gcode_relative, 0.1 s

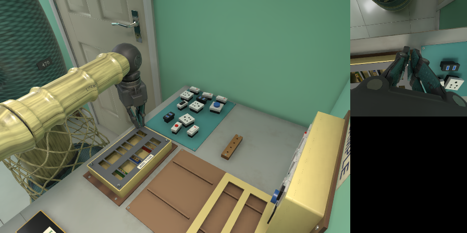R 572 -16 839, -2 0 -100, 61 79 -1, 7. Camera 924 -485 1321, -31 70 -64, 93 37 -4

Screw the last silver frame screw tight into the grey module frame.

G91 G1 X2.9 Y1.1 Z-0.1 A0.0 B-0.2 C-11.1 S0.0
